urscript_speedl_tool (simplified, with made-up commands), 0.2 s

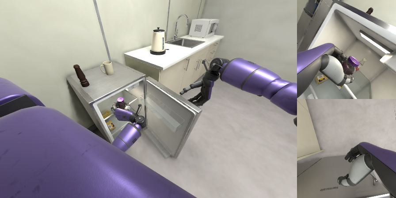R 331 570 665, -76 65 6, 65 76 -2, 102, tips 26 18 218, 37 146 220, 7 146 219, -22 146 213, -48 150 191. L -292 728 746, -27 23 94, 96 11 25, 69, tips 26 -31 218, 37 -127 219, 7 -126 219, -22 -122 213, -48 -126 191. Camera 1387, 0 66 75, 100 1 0

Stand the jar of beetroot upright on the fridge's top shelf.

right: speedl(in_tool([0.000, 0.000, 0.000, 0.00, 0.00, 0.00]), a=5)
right: rq_move(100)
right: set_thumb([0.000, 0.000, 0.000])
right: set_index([0.000, 0.000, 0.000])
right: set_middle([0.000, 0.000, 0.000])
right: set_ring([0.000, 0.000, 0.000])
right: set_little([0.000, 0.000, 0.000])
left: speedl(in_tool([0.007, -0.108, 0.151, 0.00, 0.00, 0.00]), a=5)
left: rq_move(173)
left: set_thumb([0.000, 0.000, 0.000])
left: set_index([0.000, 0.000, 0.000])
left: set_middle([0.000, 0.000, 0.000])
left: set_ring([0.000, 0.000, 0.000])
left: set_little([0.000, 0.000, 0.000])
